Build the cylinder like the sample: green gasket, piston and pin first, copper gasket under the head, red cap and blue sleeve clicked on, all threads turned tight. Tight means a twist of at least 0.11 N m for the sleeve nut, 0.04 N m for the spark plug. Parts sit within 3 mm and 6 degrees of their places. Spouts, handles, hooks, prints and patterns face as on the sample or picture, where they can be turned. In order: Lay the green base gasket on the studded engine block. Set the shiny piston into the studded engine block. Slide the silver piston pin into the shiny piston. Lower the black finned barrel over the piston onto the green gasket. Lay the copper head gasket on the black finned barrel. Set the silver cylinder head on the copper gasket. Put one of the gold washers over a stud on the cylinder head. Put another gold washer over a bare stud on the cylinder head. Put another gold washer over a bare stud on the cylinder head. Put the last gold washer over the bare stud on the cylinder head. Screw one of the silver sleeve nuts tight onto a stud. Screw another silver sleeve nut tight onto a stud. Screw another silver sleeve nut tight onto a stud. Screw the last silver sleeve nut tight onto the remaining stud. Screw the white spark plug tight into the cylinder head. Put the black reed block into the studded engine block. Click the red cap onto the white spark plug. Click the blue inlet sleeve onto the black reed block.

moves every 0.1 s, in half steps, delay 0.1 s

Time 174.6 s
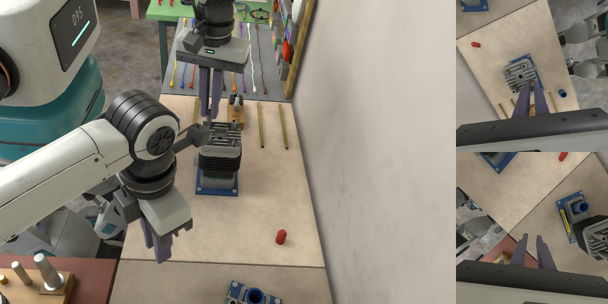C546 R480629320500600500561500421022e424568271 L498617395500600500403500524010e465521457

L502510501
L500508500
L498508500
L500506500
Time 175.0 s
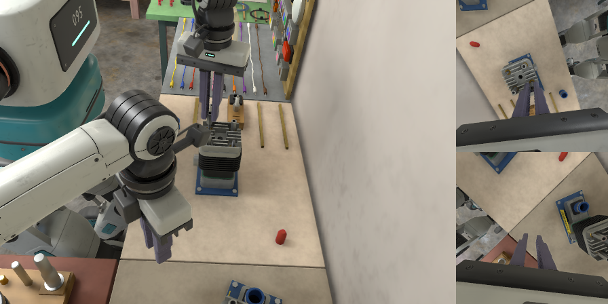C546 R480629320500600500561500421022e424568271 L498619396500600500403500524010e465522457

L500504500
hold
hold
hold
L500504500
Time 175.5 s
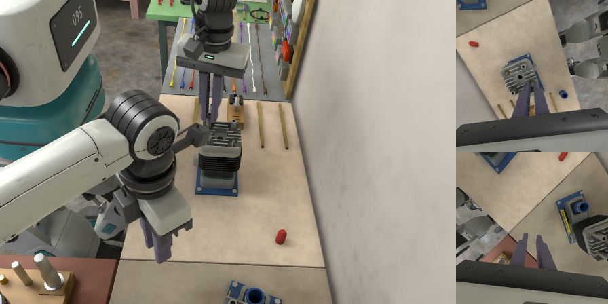C546 R480629320500600500561500421022e424568271 L498620396500600500403500524010e466522457

L500510500
L500514500
L500512500500506500500
L500506500500542500500e507508504
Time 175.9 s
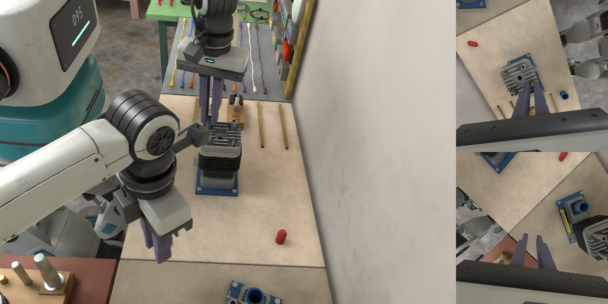C546 R480629320500600500561500421022e424568271 L498622396500600500403500525010e466523456

L500502500500580500500
L500502500500598500500
L500502500500600500500
L500502500500600500500
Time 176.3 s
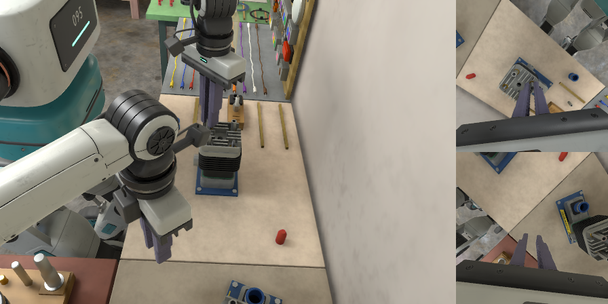C546 R480629320500600500561500421022e424568271 L498622396500600500435500576010e470526459

L500502500500600500500
L500502500500600500500
L500502500500600500500
L500502500500600500500
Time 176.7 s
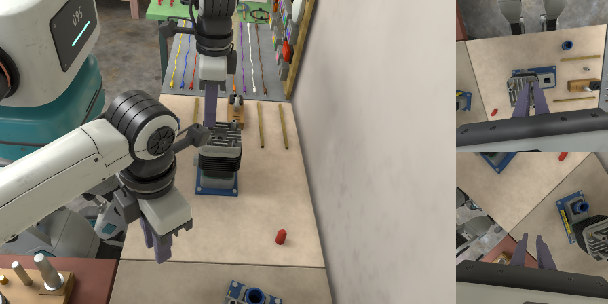C546 R480629320500600500561500421022e424568271 L498622396500600500506500600010e475533464

L500502500500600500500e515522511
L500502500500600500500
L500502500500600500500
L500502500500600500500
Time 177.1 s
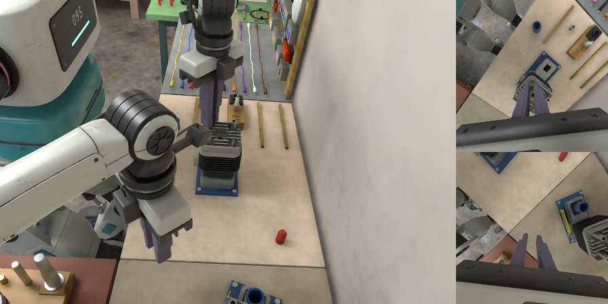C546 R480629320500600500561500421022e424568271 L498622395500600500574500567010e479538466

L500502500502602500500
L500502502502602500500
L500502502500600500500e507518504
L500502502500600500500
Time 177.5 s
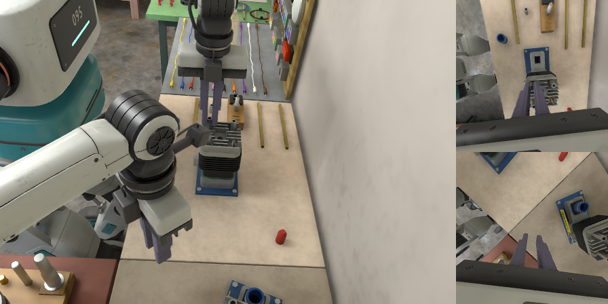C546 R480629320500600500561500421022e424568271 L498622395500600500600500495010e482544468

L500502502502600500500
L500502502502600500500
L500502502500600500500
L502502501500600500500
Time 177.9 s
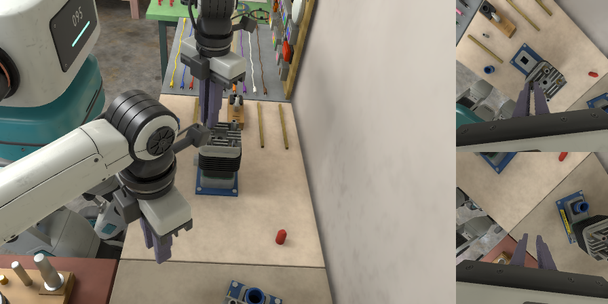C546 R480629320500600500561500421022e424568271 L498622395500600500568500427010e483549469

L502502500502600500500e506514499
L502502500501600498500
L502502500500600500500
L502502500500600500500
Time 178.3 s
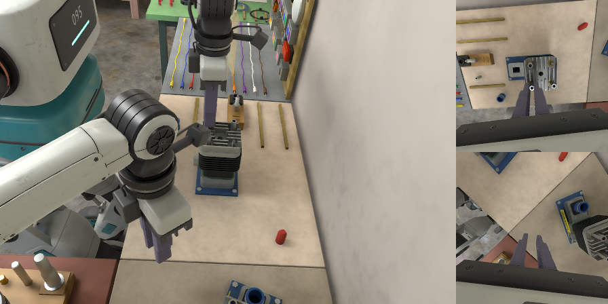C546 R480629321500600500561500421022e424567271 L498622396500600500498500400010e485553470

L502502500500598498500
L502502500500582500500
L502502500500560500512
L502502500500534498500
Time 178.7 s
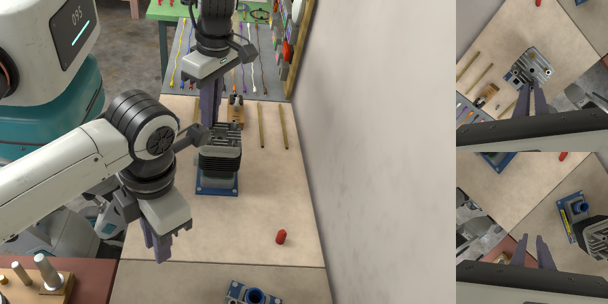C546 R480629320500600500561500421022e424568271 L498622396500600500436500423010e486557470

L502502500500514500500
hold
hold
hold
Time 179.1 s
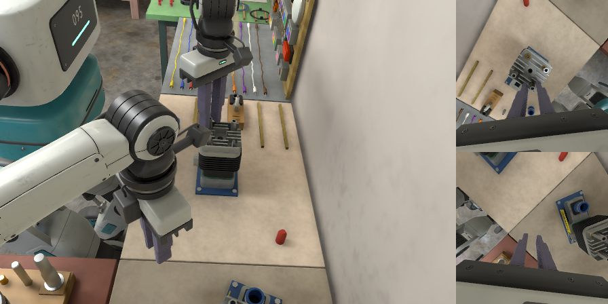C546 R480629320500600500561500421022e424568271 L498623396499600500428500431022e486558470

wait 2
L500498500500458498500e496484499
L500498500500414498500
L498500500500400500500
L500500500500400502500
